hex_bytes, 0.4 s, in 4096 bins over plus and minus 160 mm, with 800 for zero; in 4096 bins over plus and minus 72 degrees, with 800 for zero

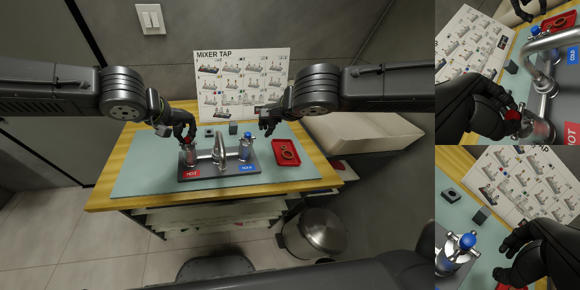R 147 302 332, 0 100 0, -9 0 100, 20, tips 13 23 105, 20 56 105, 5 56 105, -8 34 55, -18 33 50. L -89 302 297, 0 100 0, -61 0 -79, 10, tips 13 -27 105, 20 -49 106, 4 -50 105, -9 -35 47, -18 -35 42. Base. Head -6 48. Camera 444, 0 74 67, 100 0 0

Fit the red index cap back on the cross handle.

800800800800800800BF88008008008008008008008008008008008008008008007F88038158008007F2D917F28AF83480F7AE81B7F87AA81E80280D803800800800800800800800800
